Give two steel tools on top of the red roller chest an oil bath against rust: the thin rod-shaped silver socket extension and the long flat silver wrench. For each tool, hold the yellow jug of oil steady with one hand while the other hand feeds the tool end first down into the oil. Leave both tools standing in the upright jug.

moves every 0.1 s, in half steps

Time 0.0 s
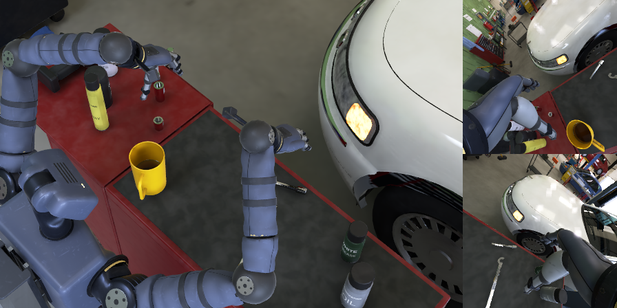C556 R527857489500600500570500571096t515488623i521606624m504606625r487607622l472604602e510855406 L454846537500600500430500429096t515512623i521394624m504394625r487393622l472396602e368833545

hold
R500496500 L500496500
R500488500e500488500 L500488500e500488500
R500476500e500476498 L500476500e500476502
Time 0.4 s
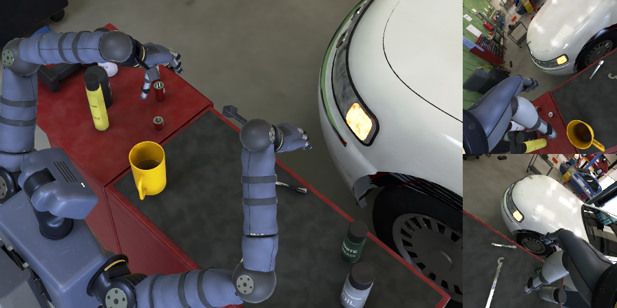C556 R527855489500600500570500571096t515488623i521606624m504606625r487607622l472604602e510854407 L454844537500600500430500429096t515512623i521394624m504394625r487393622l472396602e369832545

R498466500e500466498 L498466500e500466502
R498458500e500460500 L498458500e500460500
R498448500e497454503 L498450500e501456496
R500450500e497456503 L500450500e501456496
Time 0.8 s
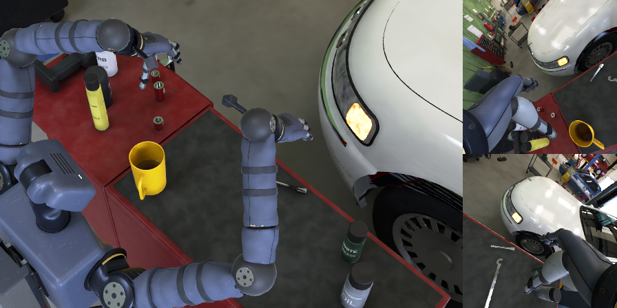C556 R527844489500600500570500571096t515488623i521606624m504606625r487607622l472604602e510845407 L454834537500600500430500429096t515512623i521394624m504394625r487393622l472396602e369824545

R500458500e500458500 L500456500e500458498
R500460500e500460500 L500460500e500460500
R500460500e500460500 L500460500e500460500
R500458500e500460500 L500458500e500460500
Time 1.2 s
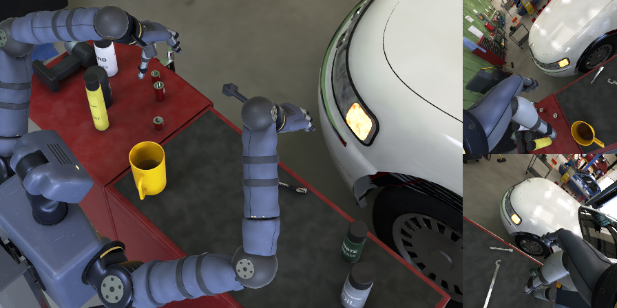C556 R527835489500600500570500571096t515488623i521606624m504606625r487607622l472604602e510836407 L454825537500600500430500429096t515512623i521394624m504394625r487393622l472396602e369814544

R498460500e500460500 L500462500e500460502
R498460500e500460500 L498462500e500460502
R500460500e500460500 L498460500e500460500
R500458500e500460500 L500458500e500460498
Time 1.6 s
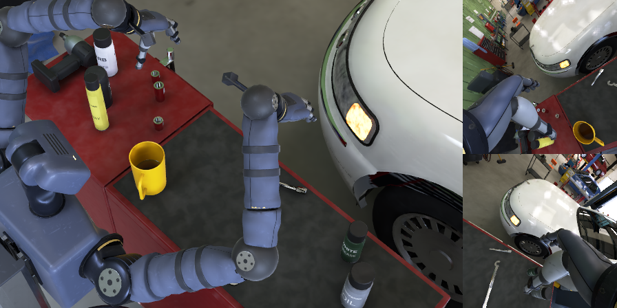C556 R527826489500600500570500571096t515488623i521606624m504606625r487607622l472604602e510827407 L454816537500600500430500429096t515512623i521394624m504394625r487393622l472396602e369805544

R500460500e500460500 L500460500e500460500
R500462500e500460498 L500462500e500460500
R500462500e500460498 L500460500e500460500
R500460500e500462498 L500460500e500460500
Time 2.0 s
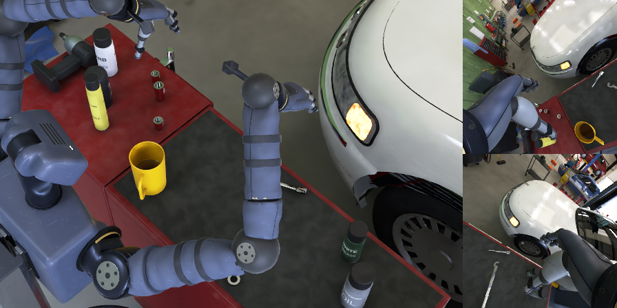C556 R527818489500600500570500571096t515488623i521606624m504606625r487607622l472604602e510818407 L454807537500600500430500429096t515512623i521394624m504394625r487393622l472396602e369796544

R500460500e500460500 L500460500e500460500
R500462500e500462500 L498462500e500460502
R498466500e503464497 L498468500e497462503
R498476500e503472495 L500478500e497468505
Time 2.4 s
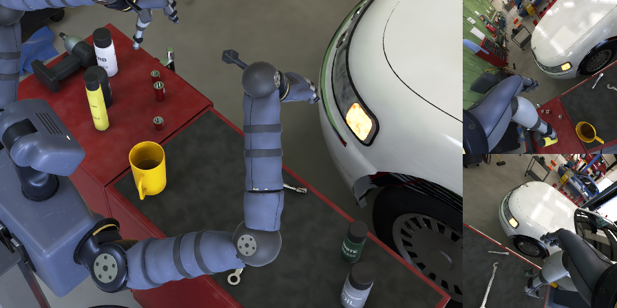C556 R526810489500600500570500571096t515488623i521606624m504606625r487607622l472604602e510809407 L454799537500600500430500429096t515512623i521394624m504394625r487393622l472396602e369788545

L500488500
hold
R502500500
hold
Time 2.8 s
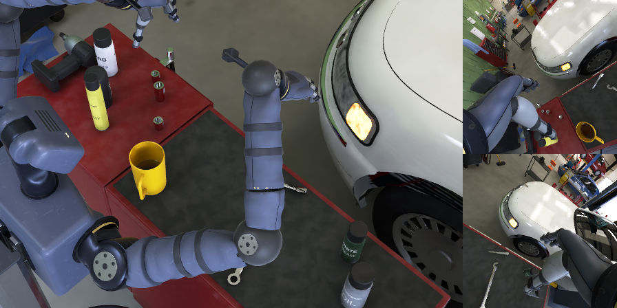C556 R527809489500600500570500571096t515488623i521606624m504606625r487607622l472604602e510808406 L454799537500600500430500429096t515512623i521394624m504394625r487393622l472396602e368786545

hold
hold
Rm500497500
Ri498500500m500480498r500487501l500497502
Ri496500500m501453483r500460494l502476507 L500500500
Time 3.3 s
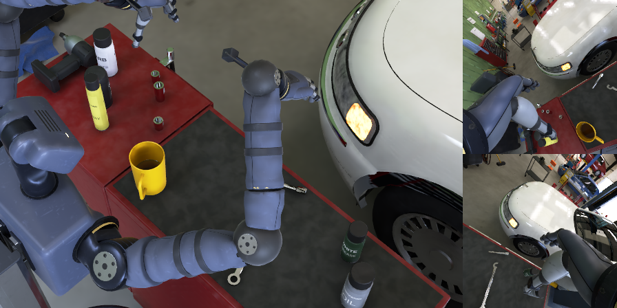C556 R527809489500600500570500571096t515488623i521606624m504601625r487604622l472604603e510808406 L454799536500600500430500429096t515512623i521394624m504394625r487393622l472396602e368786545

Ri495500500m502444459r502439468l506444494
Rm502460454r503448451l507439465
Ri498500500m501484466r502475452l505461454
Rr501495473l502489464
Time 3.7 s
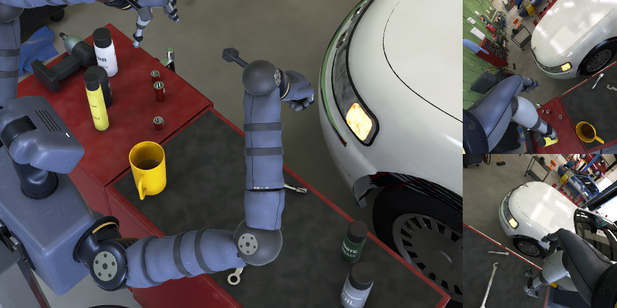C556 R527809489500600500570500571072t515488623i516604624m506544579r490540576l479538575e510808406 L454799537500600500430500429096t515512623i521394624m504394625r487393622l472396602e368786545

Rl500500488
Rl501500497
Rl501500498 Lt500502500i500497499m500499500
Lt500508496i500490495m500494497r500497499l500499499
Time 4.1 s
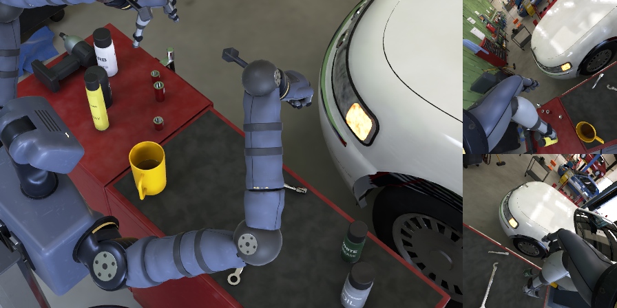C556 R527809489500600500570500571072t515488623i516605624m506544574r490540567l479538562e510808406 L454799537500600500430500429096t515513623i521394624m504394625r487393622l472396602e368786545

Lt500516491i500483489m500487492r500492495l499494496
Lt503520487i500480485m500480486r500482488l498487490
Rl500501499 Lt500516487i500485487m500485488r500480486l498483486
Lt501510491i500491491r500486489l498485485
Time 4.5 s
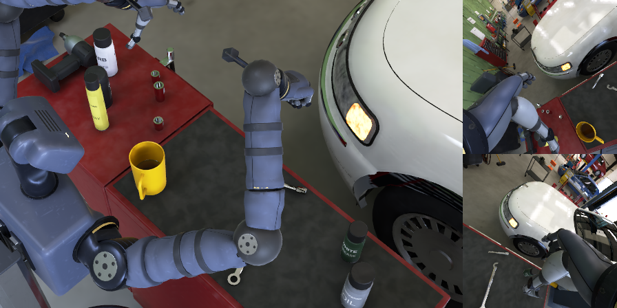C556 R527809489500600500570500571072t515488623i516605624m506544574r490540566l479538561e510808407 L454799537500600500430500429096t517532611i521374611m504375613r487377611l470384594e368786545

Lt498504495m500494495r500493494l499491490
Lr500497497l500496495
Rt500502500i500499500 L500500500t499499501i500501501m500501501r500502502l501501501
R499514504500498500500t500510501i499491501 L502516500497502497500t500492507i500510508m500511509r500511509l502511510
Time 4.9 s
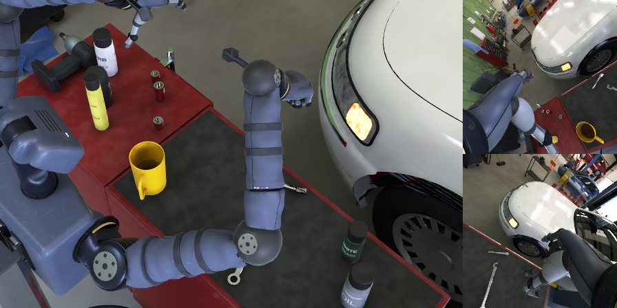C556 R527809489500600500570500571072t515488623i516605624m506544574r490540566l479539560e510808407 L454799537500600500430500429096t515536606i521371607m504370609r487370606l470378587e368786545

R499534512499496498500t500512501i500489501 L505536503491504494500t500488510i500511510m500512510r500512510
R500558525497494495500t500513499i500485496 L511564507486508488500t500489509i500511509m500512509r500512509l501505505
R500580535497492495500t500512493i500486490 L514588510479512485500t500492506i500507505m500505504r500506504l500501501
R500594541497490495500t500513486i500485483 L516602512476514482500t500495503i500506504m500504503r500504502l499499499e467564560
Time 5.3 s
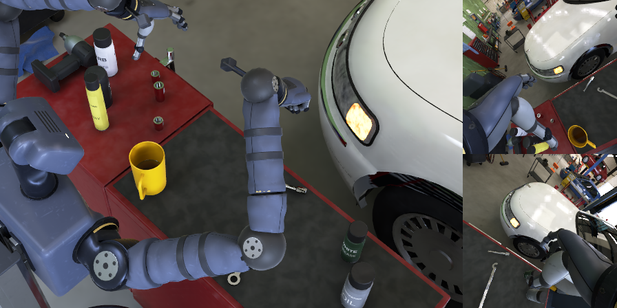C556 R527819492502600499567500574050t515502624i515589623m506544574r490540566l479539560e513813406 L456809537506599492427499432096t515525616i521382617m504383619r487383616l473389598e365794554

R500598541497488495500t501512485i501489487 L516604512476514482500t500497502i500501500m500501500e464568555
R499598537497488495500t501512489i501490493 L517604508476514482500t500498500i500506502m500505501e469576552
R500596535497490495500t500504496i500501500 L517606504476512482500t500504497i500501500m500501500e472580547
R500596535497490495500t500511496i501492497m501500498r500500498l500500498 L517606506476512482500t500499500i500499500m500499500e472582540
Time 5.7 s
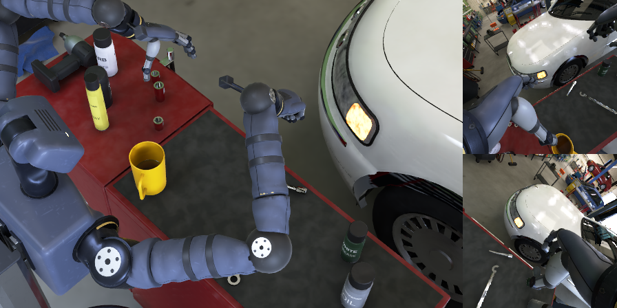C556 R527843502506600496560499580026t516518608i516574608m506544574r490540566l479539560e516821408 L461835538519594470419498441096t515521618i521388620m504388621r487386617l472392599e358811566

R499596539498488493500t501504499i501497499m501500500r500500499l500500499 L517606508476514480500t500488504i500502501m500502501e473584535
R499598539498488493500t501507498i502491497m500500499r500500499l500500499 L516606510476514480500t500497501i500500501m500499500e476584529
R499598539497490495500t500496500i500500501 L516606510476512482500t500493502i500504501m500503501e475582525
R499596537497490495500t500498500i500498500m500499500r500500501l500500501 L508608510476508480500t500506498i500498500m500498500l499496497e471582518
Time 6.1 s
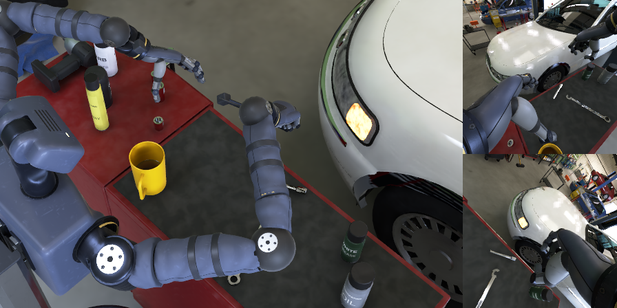C556 R527865511511599494553499585017t517524606i518568606m506544573r490540565l479539559e519828413 L465858539527583451413500451096t515516620i521388620m504387621r487386617l472392599e353829572

R499596537498490493500t500505498i500494498m500500498r500500499l500500499 L498610508474506479500e464584512
R499596537498490493500t500501500i499502500m500500501r500500501l500500501 L482606508474502479500e452582505
R499596537497490495500 L463602509474496479500e439574496
R499598537499490496500i499505502e502520519 L444594509476490480500e423562486
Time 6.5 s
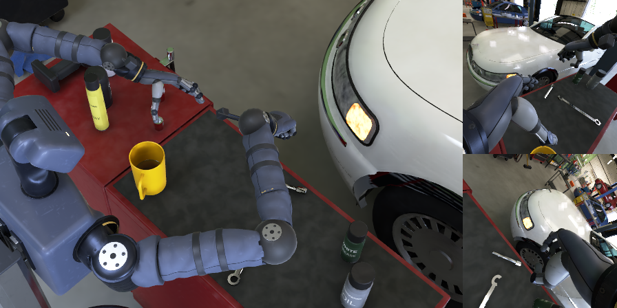C556 R528884518515599492547500588016t517525605i517567606m506544573r490540565l478539559e520835421 L463879540537569438412503452096t515520619i521386620m504386621r487386617l472389598e343846573

R497596536499490494500e499540537 L430584510478484482500e413550475
R499592537498490493500 L418572509479480485500e407534467
R499596537497490495500 L408562505479476485500l500499499
R500594535498490493500 L404554504481474487500
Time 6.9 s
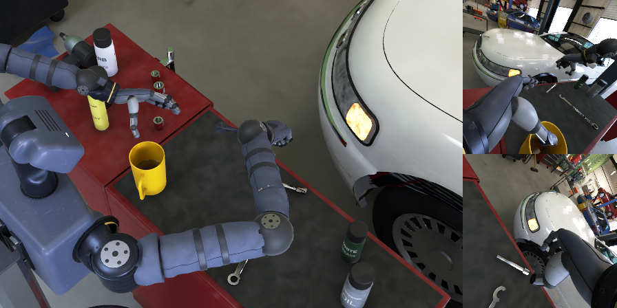C556 R527908528520598491539500592020t516523606i517571608m506544574r490540566l478539560e520845430 L445897543556550434422506438096t515520619i521386620m504386621r487386617l472390598e322855566

R500592533498490493500 L403550503482474489500
R501574529499492496500 L405550502482474489500
R501554521501494496500 L409554501482474489500l499497498
R502528511 L434566494485480492500
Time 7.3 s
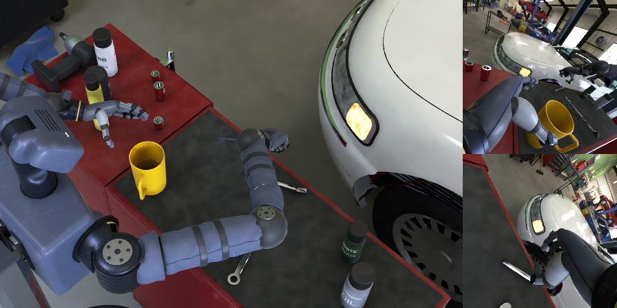C556 R528923533524597491534501594020t516523606i517571608m506544574r490540566l478539560e517853438 L426907544571538440434503425096t515520619i521386620m504386621r487386617l472391599e305854555

R500510502 L466578486489486493500
R502502500500500500500 L493572486495492497500
L509554488
L512532493l500501500
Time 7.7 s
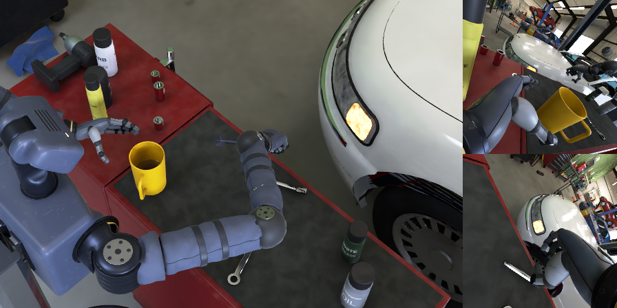C556 R528926534525597491533500594020t516523606i517571608m506544574r490540566l478539560e517854439 L421923541578531445442500418096t515520619i521386620m504386621r487386617l471388597e310859558

L505512497
hold
Ll500499500
Ll500500501
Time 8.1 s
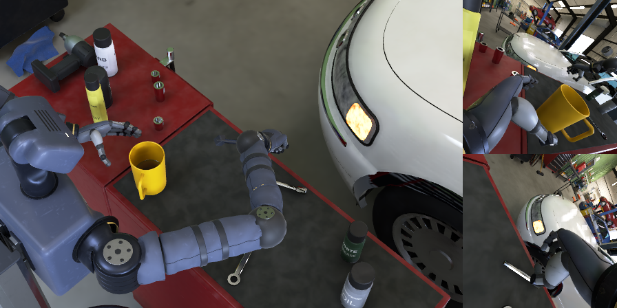C556 R527926534525597492533500594020t516523606i517571608m506544574r490540566l478539560e517854439 L421924541577531445442500419096t515520619i521386620m504386621r487386617l471389597e311860559

Ll501500500
hold
hold
L500498500l499497498
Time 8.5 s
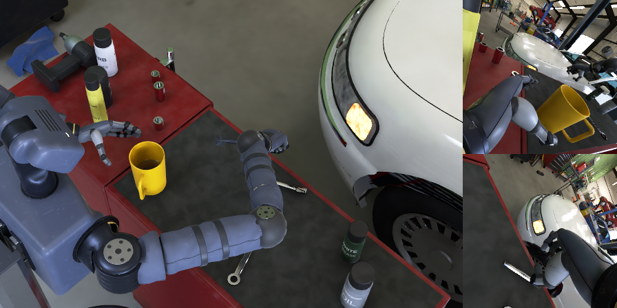C556 R528926534525597491533500594020t516523606i517571608m506544574r490540566l478539560e517854439 L421924541577531445442500419096t515520619i521386620m504386621r487386617l473391599e311860559

hold
Ll499497498
hold
R496504499 L505502497
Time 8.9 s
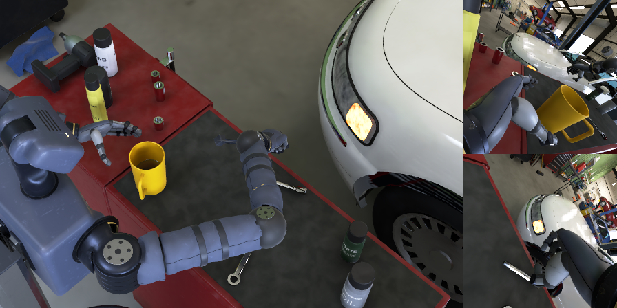C556 R528926534525597491533500594020t516523606i517571608m506544574r490540566l478539560e517854439 L421924541577531445442500419096t515520619i521386620m504386621r487386617l472388597e311860559

R484518500500504500500 L515508487
R471536499500510500500 L528512480500498500500
R461552499500512500500 L535514475
R459560500500512500500 L536514472500498500500
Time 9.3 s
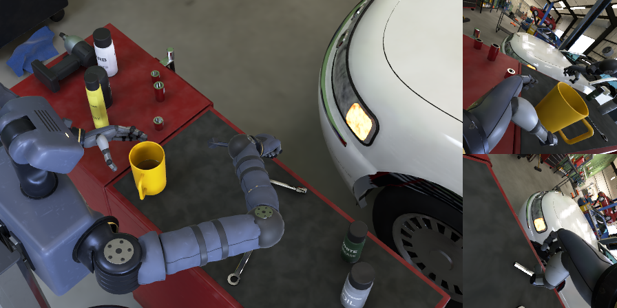C556 R522933534524597490539500592020t516523606i517571608m506544574r490540566l478539560e516858441 L426926537578531445443500418096t515520619i521386620m504386621r487386617l472388597e316865562

R467560500500510500500 L538514472500498500500
R478554499500508500500 L538514472500498500500
R486548499 L536514472500498500500
R492542498 L534514471500498500500
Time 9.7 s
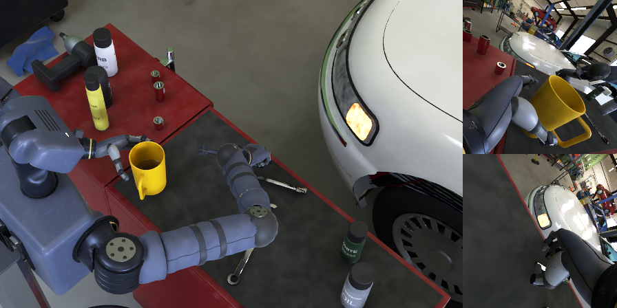C556 R516945534523597489544500590020t516523606i517571608m506544574r490540566l478539560e513866445 L435929531579531446444500417096t515520619i521386620m504386621r487386617l472388597e325872564

R496536499 L533514475
R498534500 L525510481500498500500
R500530500 L513504491
R497530497
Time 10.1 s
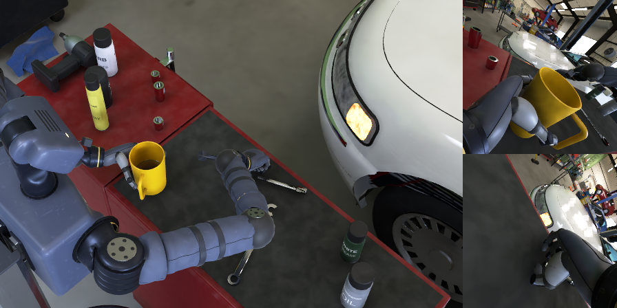C556 R516951534523597489544499590019t516523606i517569606m506544574r490540566l478539560e512869446 L440931527579530447445500417096t515520619i521386620m504386621r487386617l472388597e331877565

R497532497t501500501i500502502
Ri499502503
R499530498t502499502
Rt502500502i500500502l501500499
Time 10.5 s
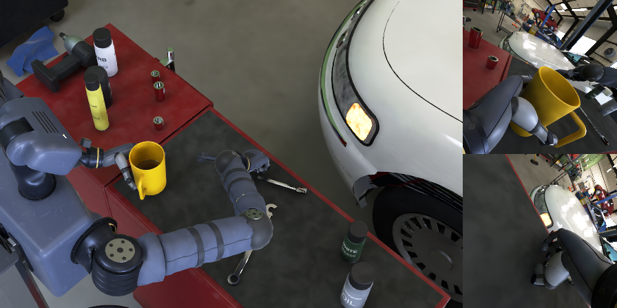C556 R516951534524597490544498590019t515524605i517570605m506544574r490540566l478539560e512870446 L439931526580530448445501417096t515520619i521386620m504386621r487386617l472388597e331877565

Rt502503501i500497501m500500497r500500497l501500497 L505502505
Rt502505500i501496500
Rm500500497r500500497 L506502508
Rt502503501i500498501m500500497r500500497l501500497 L506504508
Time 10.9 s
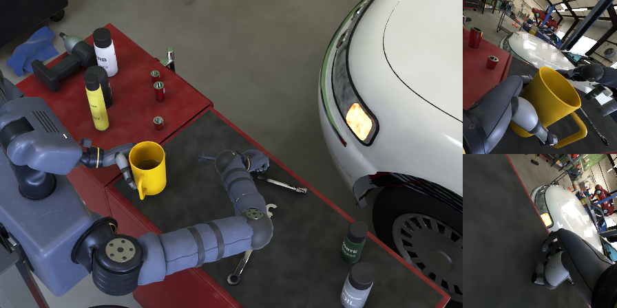C556 R516951534523597490544499590015t515526603i518568604m506544571r490540563l479539557e512870446 L440931527580530448445500417096t515520619i521386620m504386621r487386617l472388597e331877565

Rt502500502i500500502m500500497
Ri499501503m500500497r500500497 L505502505
Rt502498503i499502503m500500497r500501498l500501499
Rt502497503m500500499
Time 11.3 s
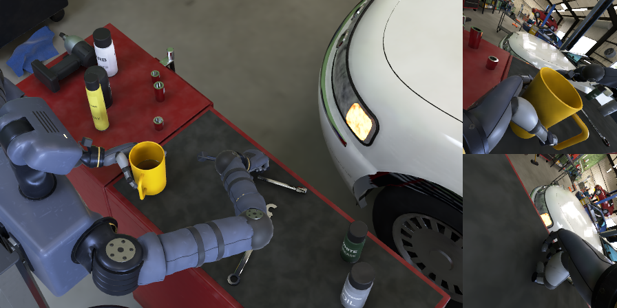C556 R516951534523597490544498590014t515527603i518567604m506544568r490540560l479539555e512870446 L440932527580530448445500417096t515520619i521386620m504386621r487386617l472388597e331877565

R499522496m500500501r500501501l500501501 L503502503t500495503i500508504m500506503r500504503l500510507
R499508496i499503503m500500503r500500502l500500502
R501490494m500500503r500500503 Lt500495503i500508504m500506503r500505503
R510470492498498500500t501497502m500500503l500499502 Lt500495502i500505502m500505502r500506502l500504502
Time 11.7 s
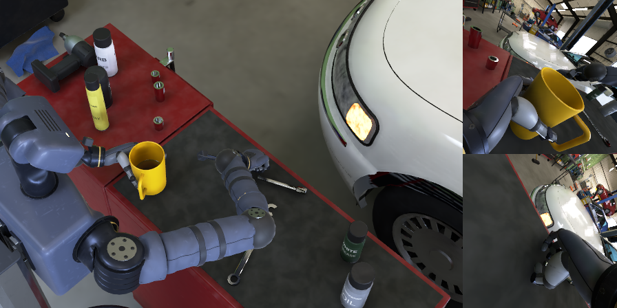C556 R516950534523597489544500590017t517525606i517570607m506544570r490541562l479540556e512869446 L440932528579531447445500417096t515516622i521394624m504392624r487390620l472398603e331877565

R522460487500492500500t500498501m500500505r500500502 Lt500494502i500504501m500505501r500506502l500504502
R534472477500486500500i500501500r500500502l500500502 Lt501499501i500499500m500505501r500505501
R537496474500484500500t500499500l500500502 Lm500505500r500506500l500498499
R529514482500490500500r500500502 Lm500505500
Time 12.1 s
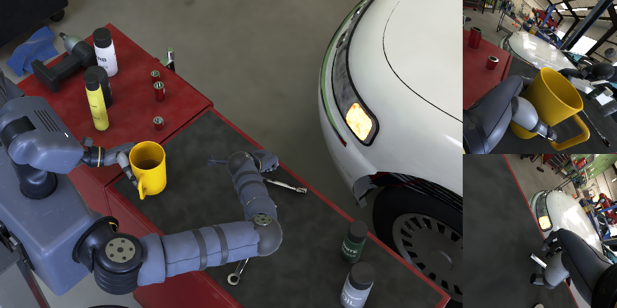C556 R522945530524597491536500593019t517523607i517571607m506544574r490541564l479540558e516864439 L440932528579530448445500417096t515514622i521394624m504397626r488397622l472400605e331877565

R516524492500494500500l500500501 Li500499500m500504500r500505500
R507526498 Lm500505500r500506500
R500520500 Lt500499500m500505500r500506500l500497498
Lm500505500r500505500
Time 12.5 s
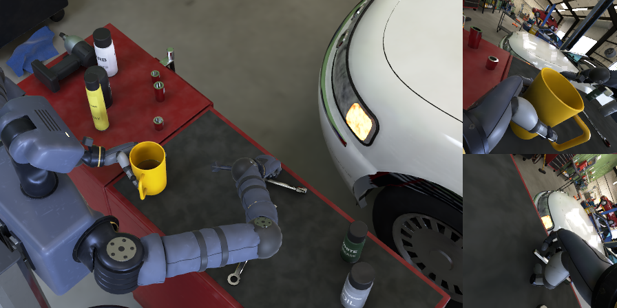C556 R524950529524597492533500594020t517523606i517571607m506544574r490540566l478540559e516866438 L440932528580530448445500417096t516515622i521393624m504404625r488404621l472397603e331877565

R500502500 Lm500501500r500501500l500497498
Lt500492503i500504502m500501500l500498499
Lt500484504i500508502m500503500
Lt500477505i500511503m500505500
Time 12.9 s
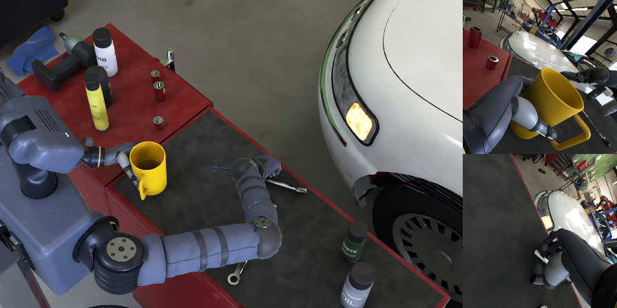C556 R525950529524597492533500594020t517523606i517571607m506544574r490540566l478540559e516867438 L440932528579531447445500417096t515511623i521397625m504403625r488403621l472394601e331877565

Li500508502m500507500r500504501l500502501
L499500498t500478504i500511502m500513499r500507501
L497498495i500512503
Lr500506501l500499499
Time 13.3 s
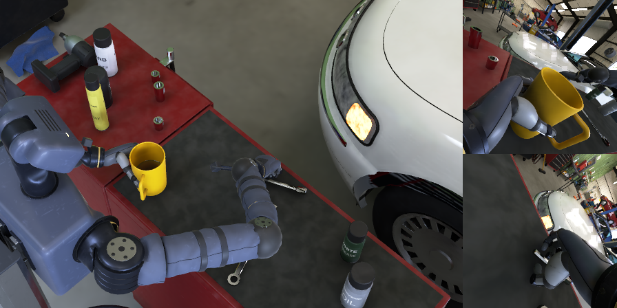C556 R525950529524597492533500594020t517523606i517571607m506544574r490540566l478540559e515867438 L440932527579531448445500417093t515510624i521399625m504404625r487403622l472396602e331877565

Ri500500501 Lt501478504i500509502m500513500l500498499
hold
hold
Rt501505500i501495500 Ll500501501
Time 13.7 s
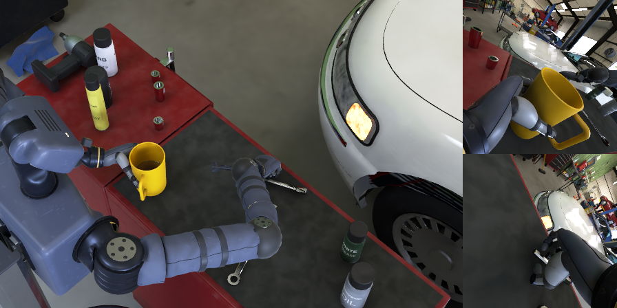C556 R524950529524597492533500594019t517523606i517571608m506544574r490540566l478540559e516867438 L440932527580530448445500417094t515510624i520400625m504404625r487404622l472394601e331877565

hold
Ri500495500
Rt500502500i500495500 Li500508502l500502501
Rt500501500i500495500
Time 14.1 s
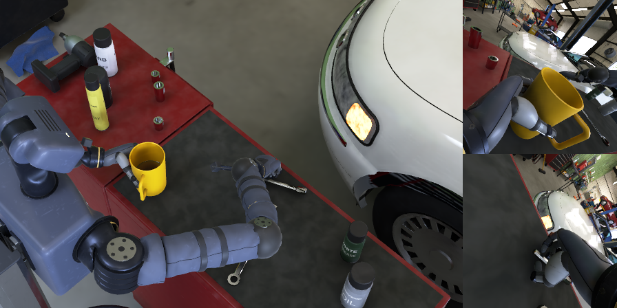C556 R525950529524597492533500594012t518528607i517565608m506544574r490540566l478540559e516867438 L440932527580530448445500417094t515510624i520399625m504404625r487404622l472396602e331877565

Rt500502500i501495500
Rt500503500i501495500 Lt500478504r501505500l500502501
Rt500504500i501495501 Ll500502501
Rt500504500i500496501
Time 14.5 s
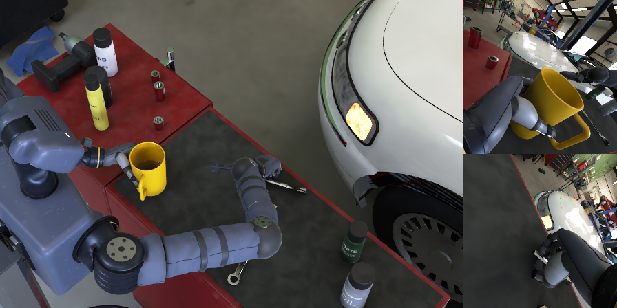C556 R525950529524597492533500594005t517532607i519558608m506544574r490540566l478540559e516867438 L440932527580530448445500417094t515510624i520399625m504404625r487404622l473402606e331877565

Rt500504500i500495501 Ll500502501
Rt500503500i500495500
Rt500499499i500499499 Ll500502501
Rt501501498i501497498m500500499r500500499
Rt501504497i501496497m500500497r500500497l501500498
